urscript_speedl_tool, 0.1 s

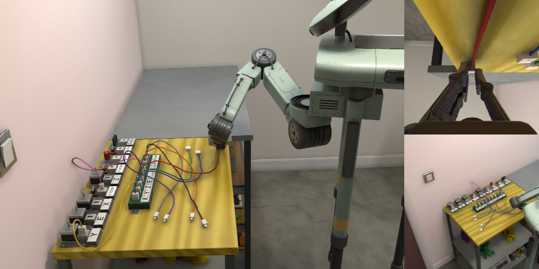R 33 719 1467, -1 61 79, -100 -1 -1, 11. Base. Camera 754, -2 42 91, 100 5 0

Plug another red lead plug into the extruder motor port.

speedl(in_tool([-0.046, 0.060, -0.105, 0.24, 0.31, 0.25]), a=5)
rq_move(255)
set_base([0.000, 0.000, 0.00])
